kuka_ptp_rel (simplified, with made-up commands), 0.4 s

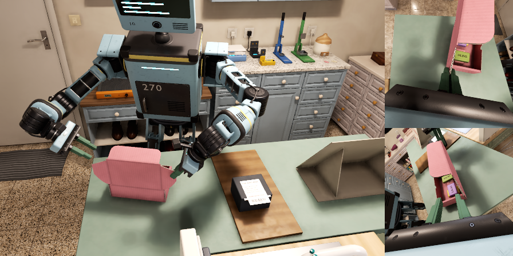R joints 79 31 -36 71 101 -96 -44, 567 -172 200, -10 76 -64, 96 -9 -25, 32. L joints 104 34 -86 68 118 -72 -62, 596 140 157, -1 -59 -81, -100 2 0, 2. Torso joints 477. Base. Camera 1316 277 870, -81 -9 -57, -12 99 2

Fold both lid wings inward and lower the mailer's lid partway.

R: PTP_REL {A1 4.77, A2 -1.57, A3 -5.82, A4 0.24, A5 -10.86, A6 0.04, A7 -10.10}
R: GRIP(35.5)
L: PTP_REL {A1 0.04, A2 -0.01, A3 -0.02, A4 0.10, A5 -0.04, A6 0.04, A7 0.11}
L: GRIP(3.0)
